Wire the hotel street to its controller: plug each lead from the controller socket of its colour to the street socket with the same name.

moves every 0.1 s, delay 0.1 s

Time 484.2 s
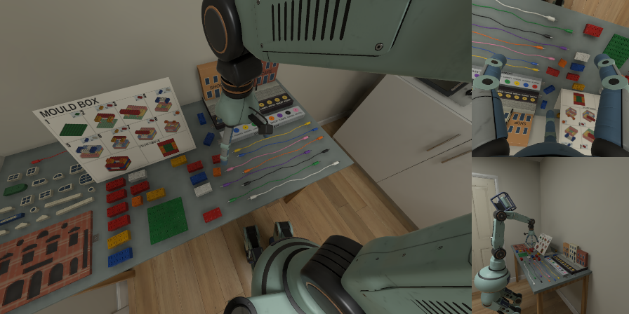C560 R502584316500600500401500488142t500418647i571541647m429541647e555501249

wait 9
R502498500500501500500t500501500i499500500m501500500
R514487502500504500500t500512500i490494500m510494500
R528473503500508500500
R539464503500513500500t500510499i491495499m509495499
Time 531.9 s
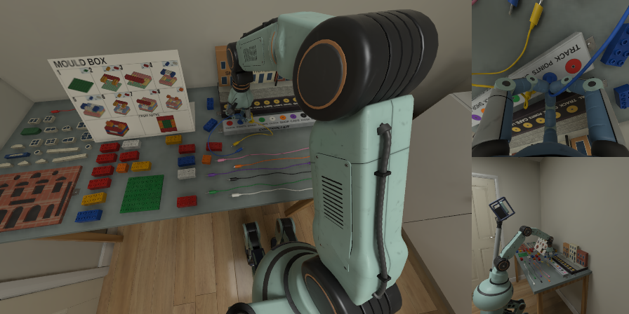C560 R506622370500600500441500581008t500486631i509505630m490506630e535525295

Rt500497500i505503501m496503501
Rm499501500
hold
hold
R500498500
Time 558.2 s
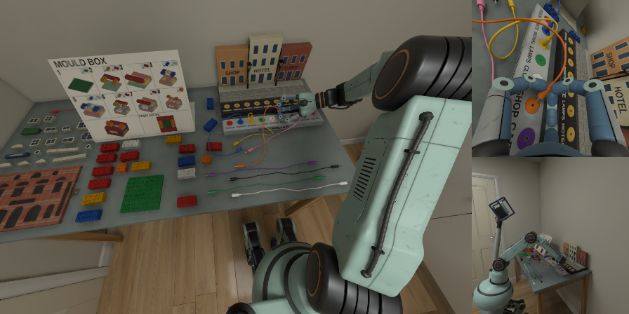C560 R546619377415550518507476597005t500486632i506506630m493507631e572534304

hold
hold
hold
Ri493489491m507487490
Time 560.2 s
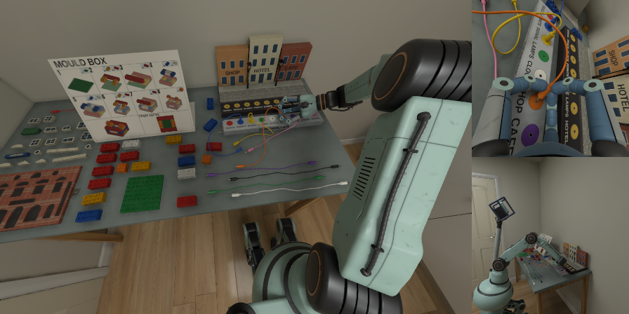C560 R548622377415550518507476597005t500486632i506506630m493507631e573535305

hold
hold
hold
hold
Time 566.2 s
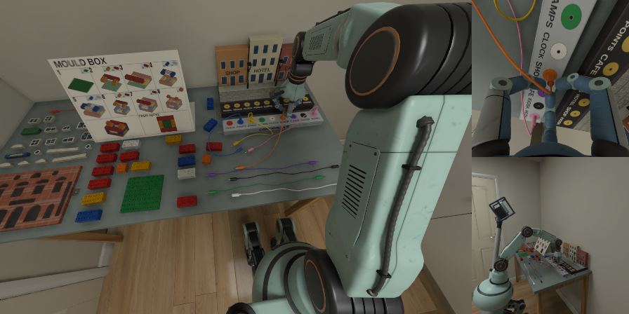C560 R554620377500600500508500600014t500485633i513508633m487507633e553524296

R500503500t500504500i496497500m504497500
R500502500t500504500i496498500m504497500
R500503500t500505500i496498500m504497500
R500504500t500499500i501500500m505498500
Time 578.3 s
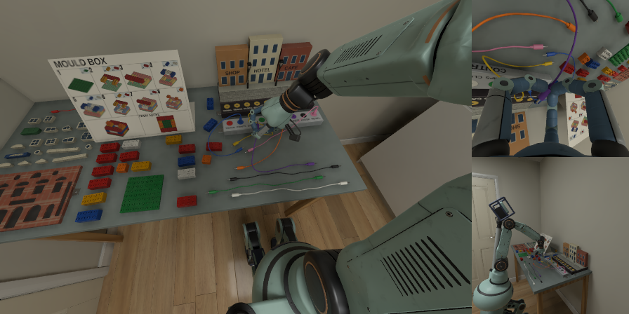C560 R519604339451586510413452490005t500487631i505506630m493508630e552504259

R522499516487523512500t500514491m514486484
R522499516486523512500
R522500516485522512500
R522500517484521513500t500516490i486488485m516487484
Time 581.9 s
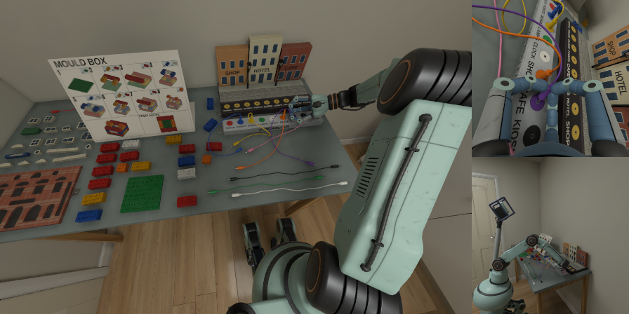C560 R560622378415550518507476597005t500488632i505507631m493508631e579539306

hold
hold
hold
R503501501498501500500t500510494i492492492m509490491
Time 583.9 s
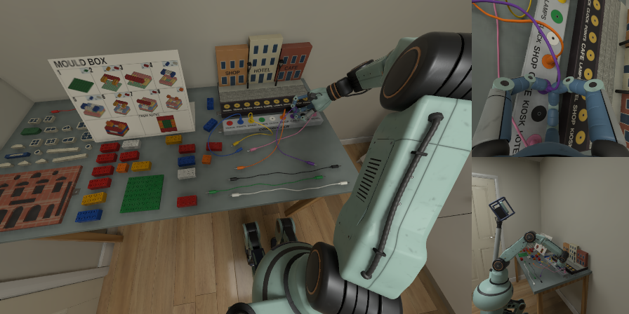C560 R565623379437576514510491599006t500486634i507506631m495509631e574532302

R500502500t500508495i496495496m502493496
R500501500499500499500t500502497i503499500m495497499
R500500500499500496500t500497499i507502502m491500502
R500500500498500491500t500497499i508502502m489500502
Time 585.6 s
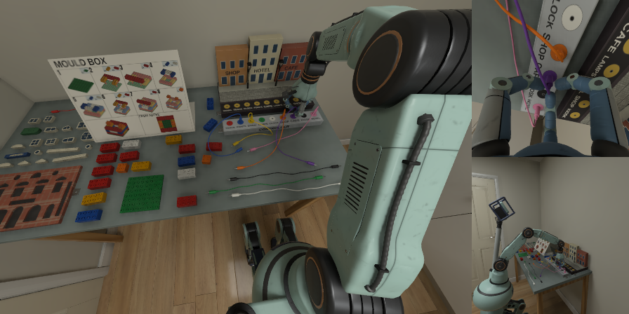C560 R566620378500600500507500600014t500485633i513508633m487508633e557525298

R502502500t500504500i496497500m505497500
R501503500t500504500i496497500m505497500
R500504500t500505500i496497500m505497500
R500507500t500499500i495498500m505497500
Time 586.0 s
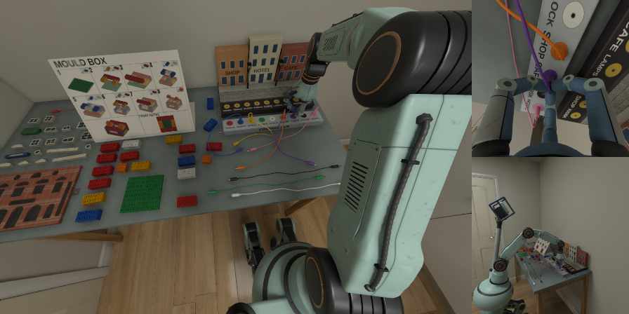C560 R566621379500600500507500600003t500490633i509505633m493504633e557526299

R500511500t500503498i495497497m505497496
R500513500t500506496i493496494m507496494
R499514500t500506497i494498496m506497496
R500514500
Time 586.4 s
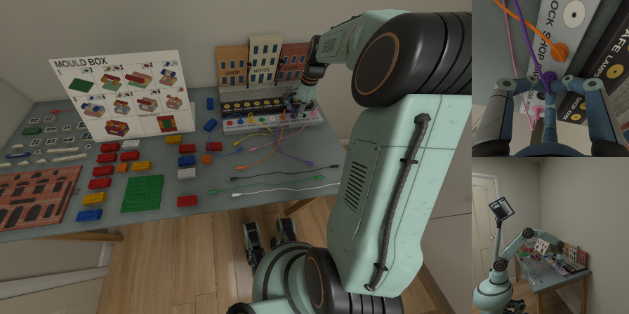C560 R566622379500600501507499600002t500490631i509505632m494504632e557526300

R500515501i493496497m506496497
hold
Rt500507498i492495496m508496496
hold
Rt500508497i490495495m509495495
R500513501
R500507501t500509497i489494494m510494494
R500500501t500510496i488493493m511494493
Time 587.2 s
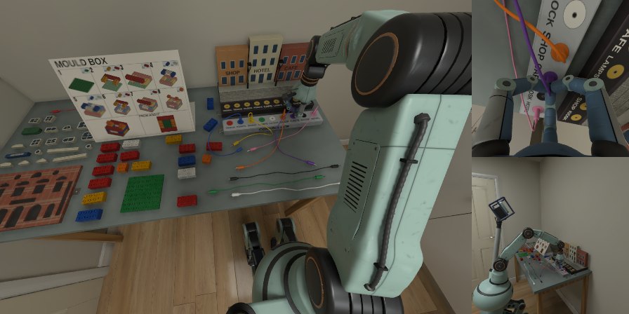C560 R566623379500600501507499600002t500490631i509505631m494504631e557526300

R500499501i488493492m512493492
Rt500510494i487493490m512493490
Rt500511493i486492489m513492489
hold
Rt500511492i486492488m513492488
Rt500506495i491495492m507496492
Rt500495499i503502497m495502497
Rt500488500i511506499m487507499
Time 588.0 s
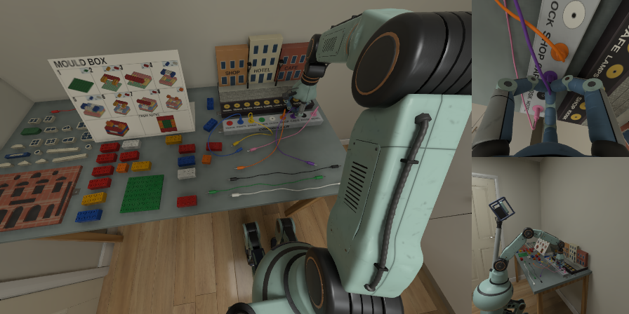C560 R566622379500600500507500600001t500490632i508505633m494504632e557526299

Rt500486501i512507501m485508501
R500499500t500491501m489507502
Rm495503501
Rm499501501
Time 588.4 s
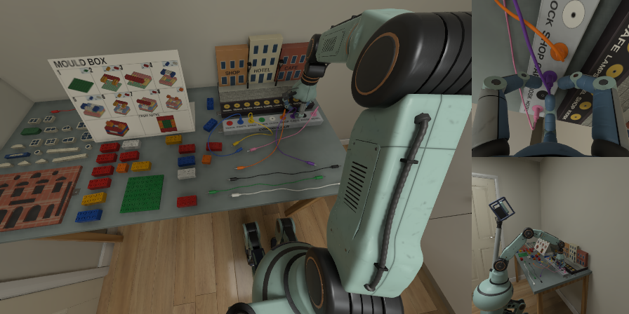C560 R566622379500600500507500600029t500477633i519511632m480511632e557526299

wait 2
R500499500
R500496500
R500492500
R500486500
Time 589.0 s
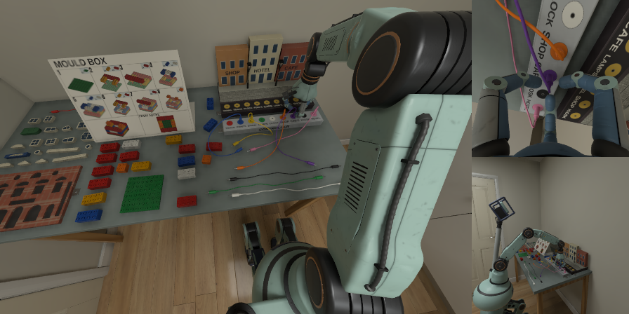C560 R566621379500600500507500600030t500477633i520511633m480511633e557526299

R500480500
R500474500
R500471500
R500478500
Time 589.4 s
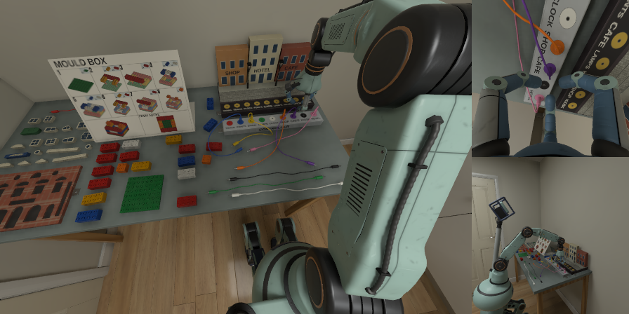C560 R566611379500600500507500600030t500477633i520511633m480511633e557524297

R500486500
R500493500
hold
hold
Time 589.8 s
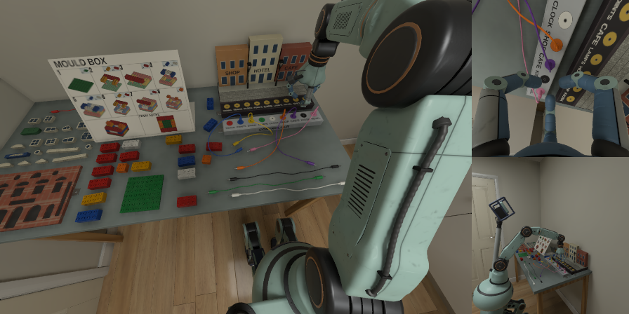C560 R566606379500600500507500600030t500477633i520511633m480511633e557522295

hold
R486500486t500503499i497498499m503498499
R472500471500499500500t500509496i490494494m510494494
R463499461500497500500t500504498i495498497m505497497
R460499458500497500500t500508496i489494494m511494494
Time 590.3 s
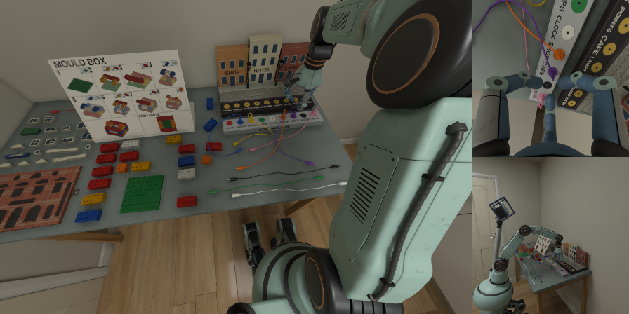C560 R561606373500600500506500600023t500480632i517510631m483510631e554518290

R459500458500497500500t500497502i504502503m496502503
R459500457500496501500
R459500457499496501500
R460500458499496500500i503502502m497502502
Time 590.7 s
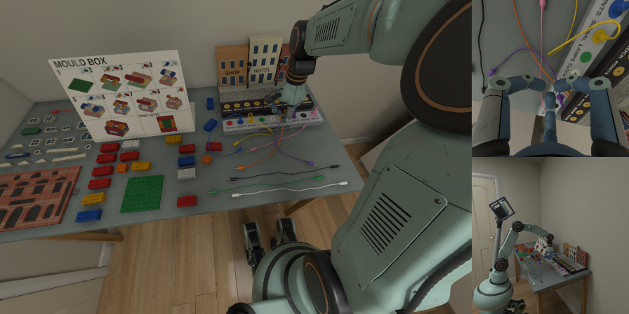C560 R543606354500600501501499600018t500482631i514508631m486508631e550509274

R459500458499496500500
R459499458499496501500
R460500459499496501500
R460501459499496501500
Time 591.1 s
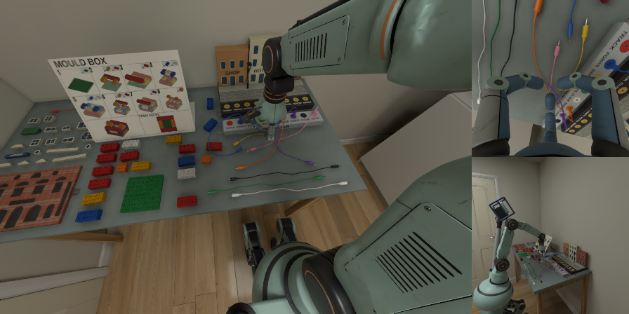C560 R525606336501600501495499600024t500480632i517510632m483510633e549505262

R459503458499496501500
R460506459499496500500
R464517463499497500500
R470528470499498501500
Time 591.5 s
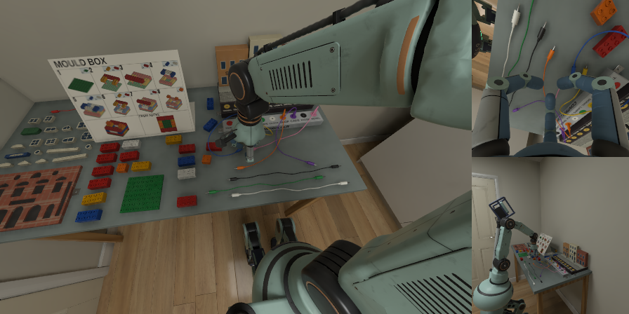C560 R508607318501600500489500599024t500480632i517510632m483510633e551503255

R478529478
R485525485500499501500
R492519492
R497513498
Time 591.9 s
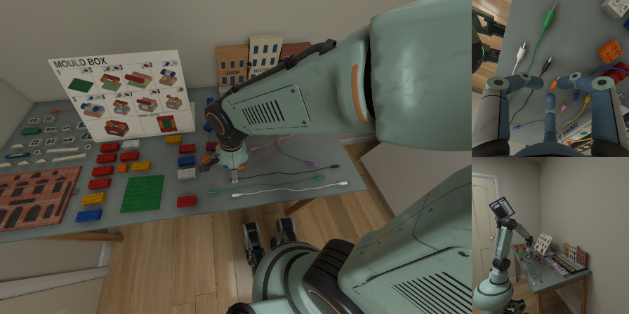C560 R498619307501600500486500599024t500480632i517510632m483510633e547504259

R500508501
R501505501
hold
hold
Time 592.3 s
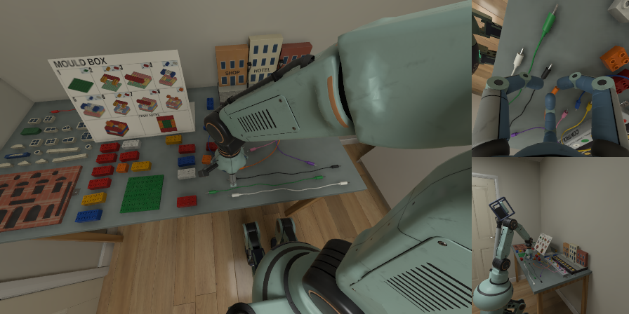C560 R497623307500600500486500599024t500480632i517510632m483510633e545505260

hold
R501499499500484500500
R502498498500467500500
R502497497500459500500
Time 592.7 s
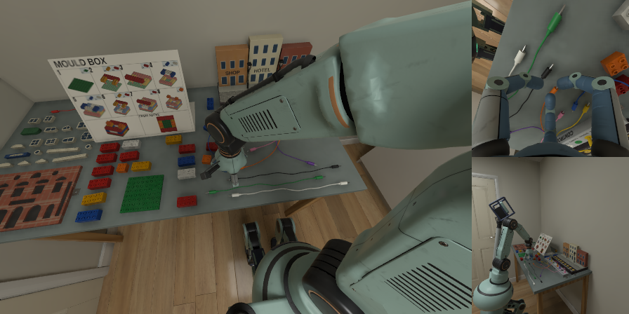C560 R497623307500600500470500595024t500480632i517510632m483510633e545504260

R502498498499459500500
R502499499499458500500
R501499500500458500500
R501499499500458500500
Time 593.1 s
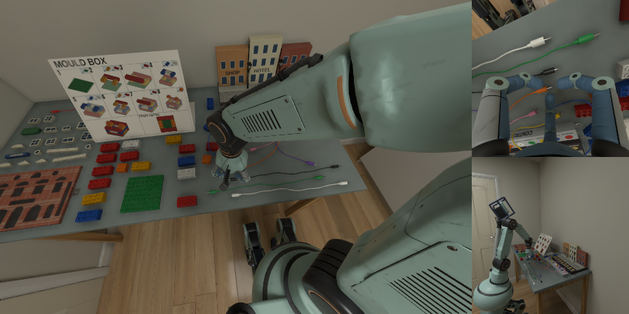C560 R498622306500600500420500560024t500480632i517510632m483510633e546504259

R501499499500458500500
R501499499500458500500
R501499499500458500500
R501499499500458500500
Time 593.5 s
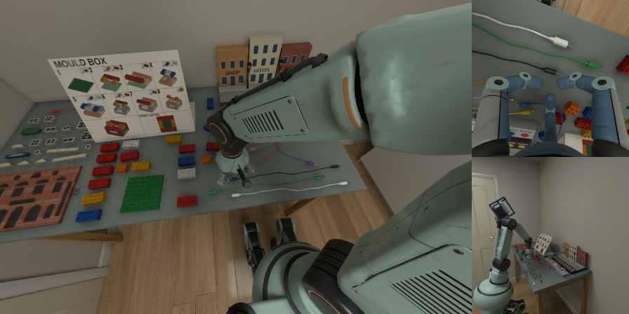C560 R499621306500600500400500502024t500480632i517510632m483510633e547504259

R501499499500458500500
R501499499500457500500
R501499499499457500500
R502499499499458500500
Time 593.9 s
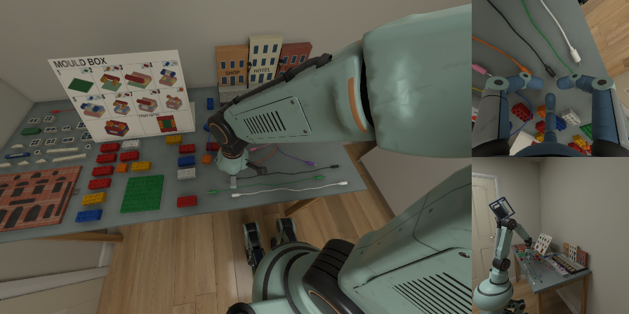C560 R499621305500600500419500442024t500480632i517510632m483510633e547504258

R501499499500458500500
R501498499500457500500
R501498499500458500500
R502498499500458500500
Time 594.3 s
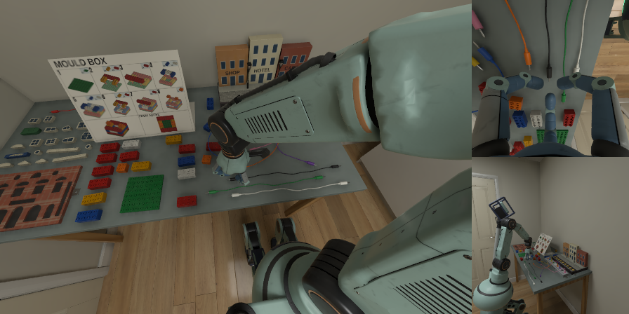C560 R500620305500600500468500405024t500480632i517510632m483510633e548503258

R502499498500462500500
R502504498500476500500
R501508499
R500507500
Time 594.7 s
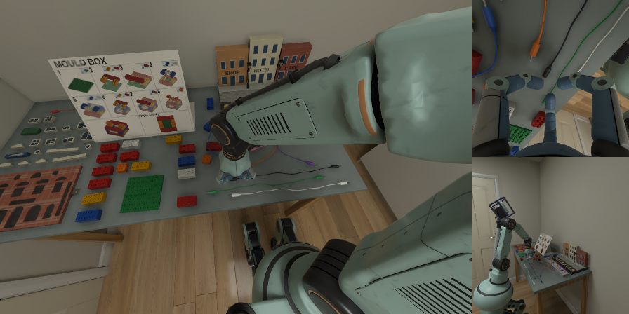C560 R500621304500600500513500401024t500480632i517510632m483510633e549503257

R500504501
R500502500
hold
hold
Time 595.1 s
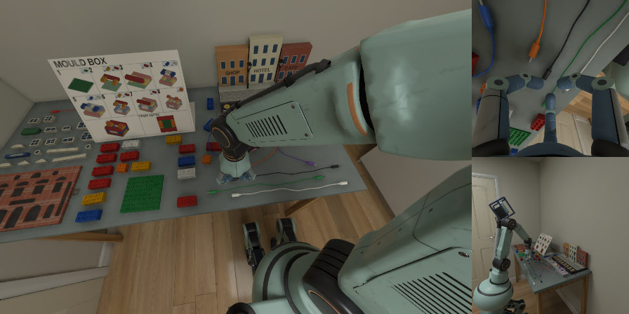C560 R500623304500600500513500401024t500480632i517510632m483510633e548504258

hold
R500508501
R501515501
R502518501
R502518500500500501500
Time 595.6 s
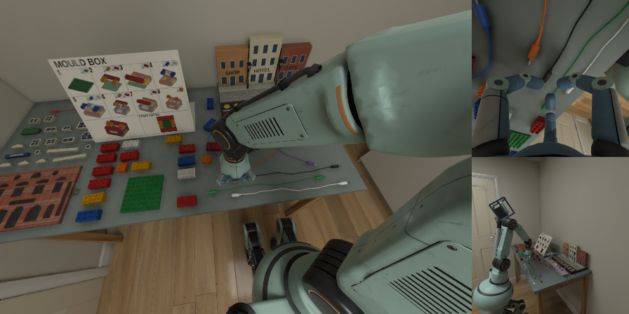C560 R501626304500600500512500401024t500480632i517510632m483510633e546504260

R501517500
R501516500
R500513500
R500510500
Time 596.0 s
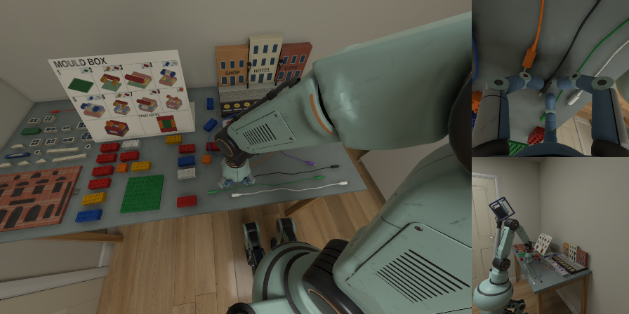C560 R501634304500600500512500401024t500480632i517510632m483510633e543506264

hold
hold
hold
Rt500500501
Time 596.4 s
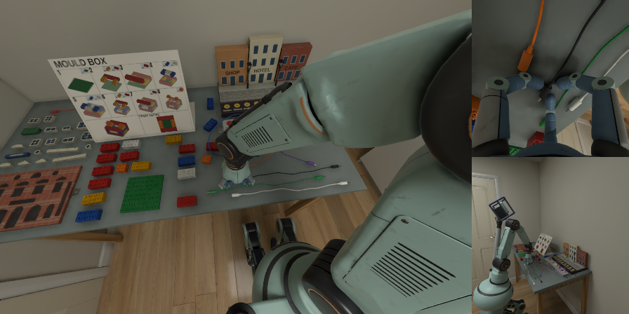C560 R501636305500600500512500401024t500480632i517510632m483510632e541507266

Rt500505501i496498501m504498501
hold
Ri496498500m504498500
Rt500500499i499499499m501499499
